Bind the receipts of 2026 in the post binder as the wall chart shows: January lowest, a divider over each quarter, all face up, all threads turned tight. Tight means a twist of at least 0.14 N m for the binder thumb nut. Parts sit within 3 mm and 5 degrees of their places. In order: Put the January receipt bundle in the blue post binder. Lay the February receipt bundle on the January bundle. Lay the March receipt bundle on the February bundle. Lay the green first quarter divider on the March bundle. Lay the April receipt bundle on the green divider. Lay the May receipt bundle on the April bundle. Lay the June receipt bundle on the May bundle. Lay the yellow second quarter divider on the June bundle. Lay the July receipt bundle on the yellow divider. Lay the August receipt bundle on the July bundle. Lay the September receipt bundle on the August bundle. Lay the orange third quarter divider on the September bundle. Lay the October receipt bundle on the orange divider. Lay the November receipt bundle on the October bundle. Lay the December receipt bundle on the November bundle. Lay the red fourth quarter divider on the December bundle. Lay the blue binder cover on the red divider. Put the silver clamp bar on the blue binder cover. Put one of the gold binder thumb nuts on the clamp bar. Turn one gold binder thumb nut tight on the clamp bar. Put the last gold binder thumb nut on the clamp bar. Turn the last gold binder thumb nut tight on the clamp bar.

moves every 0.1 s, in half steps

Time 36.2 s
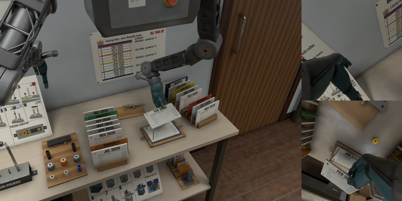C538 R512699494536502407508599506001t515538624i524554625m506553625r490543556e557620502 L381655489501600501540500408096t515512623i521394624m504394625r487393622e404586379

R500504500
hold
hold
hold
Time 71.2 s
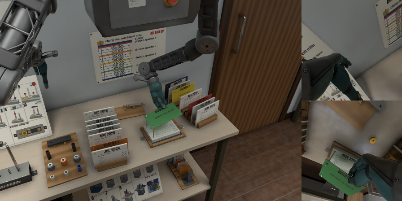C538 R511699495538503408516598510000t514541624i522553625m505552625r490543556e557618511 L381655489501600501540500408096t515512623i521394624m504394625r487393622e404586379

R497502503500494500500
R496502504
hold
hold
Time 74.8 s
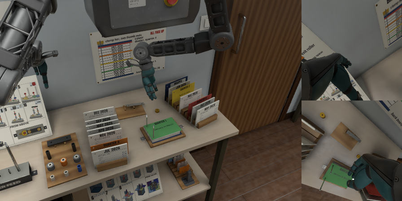C538 R499687500539560430493578563013t515533624i523560625m506561625r490540566e571615510 L381655489501600501540500408096t515512623i521394624m504394625r487393622e404586379

R437490448541492503500
R432494446540494502500
R432496444540494505500
R434496445540494508500
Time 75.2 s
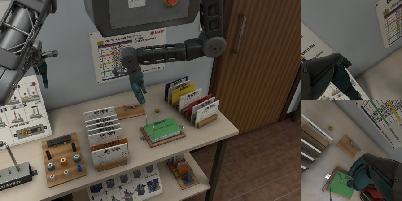C538 R485686490540578452487557582013t515533624i523560625m506561625r490540566e561619504 L381655489501600500540500408096t515512623i521394624m504394625r487393622e404586379

R435496444537494513500e444514472
R435498446533496520500
R441498449529496528500
R442500448529494530500
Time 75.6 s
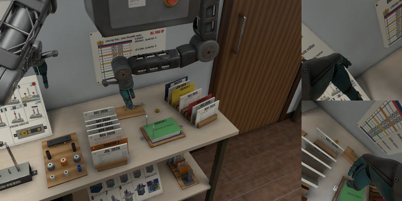C538 R472686480528592473478534591013t515533624i523560625m506561625r490540566e552621498 L382655489501600500540500408096t515512623i521394624m504394625r487393622e404586379

R441500446529494530500
R439500448529494530500e463504473
R442506450528494529500e460502473
R447516455529494528500e455502469
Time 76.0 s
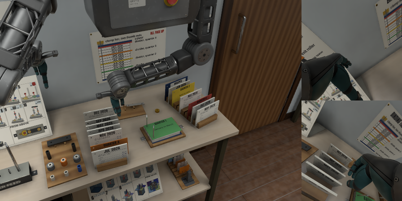C538 R461687471512599491470512595013t515533624i523560625m506561625r490540566e545622491 L382655489501600500540500408096t515512623i521394624m504394625r487393622e404586379

R451528456530496523500e447498460
R454540459532498519500e441494449
R465536470526498514500e452492449
R483518483
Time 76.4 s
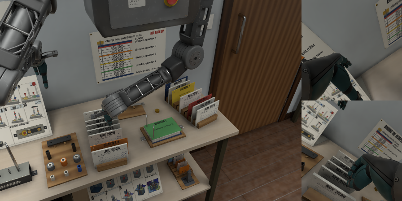C538 R451694463497599513468486594013t515533624i523560625m506561625r490540566e534621482 L381655489501600500540500408096t515512623i521394624m504394625r487393622e404586379

R497504497503500503500
hold
hold
R500508500500500500500
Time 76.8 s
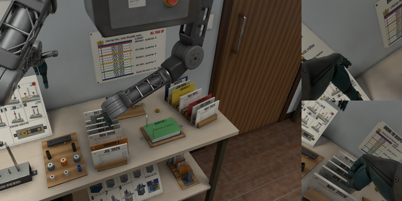C538 R451694463497599513468486594013t515533624i523560625m506561625r490540566e533621481 L382655489501600501540500408096t515512623i521394624m504394625r487393622e404586379

R499516501e500498486
R497526500e502496474
R499530499e501494470
R500526500e499494475
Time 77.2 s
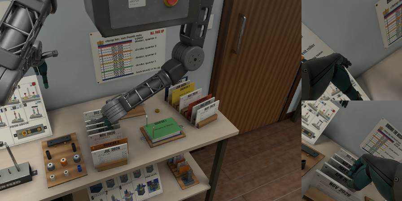C538 R450700464497599514468486594013t515533624i523560625m506561625r490540566e533620477 L382655489501600500540500408096t515512623i521394624m504394625r487393622e404586379

R500518500e500496483
R501512499
R500508500
R500504500
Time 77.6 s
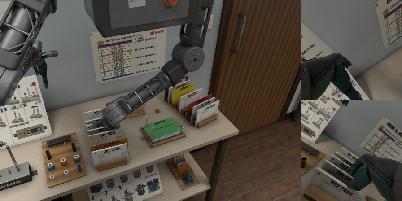C538 R450702463497599514468486594012t515533624i523560625m506560625r490540566e533620474 L382655489501600501540500408096t515512623i521394624m504394625r487393622e404586379

hold
Rm500501501
Rt500505500i501497501m500496501
hold
Ri500496500m500495500
Rt500504500i500493499m500494499
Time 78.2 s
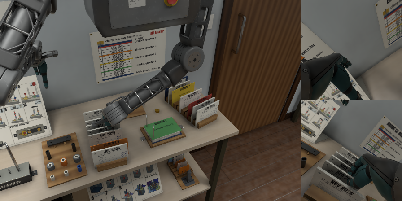C538 R450702464497599514468486594005t515537624i524557626m506557626r490540566e533620474 L382655489501600501540500408096t515512623i521394624m504394625r487393622e404586379

Rt500499500i500494500m500499500
Ri500496500
Rt501510497i499498499m500496498r500500499
Rt502520493i498494497m499491496r500500497
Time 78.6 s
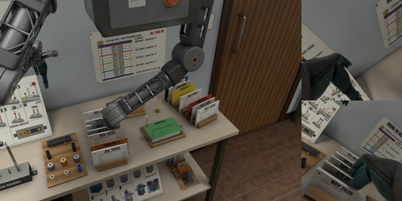C538 R450702464497599514468486594004t515536625i524554626m506555626r490540566e533620474 L382655489501600501540500408096t515512623i521394624m504394625r487393622e404586379

Rt503525490i497491495m499489494
Ri497490495m499489494r500500497
Ri497489495m499488494r500500497
hold
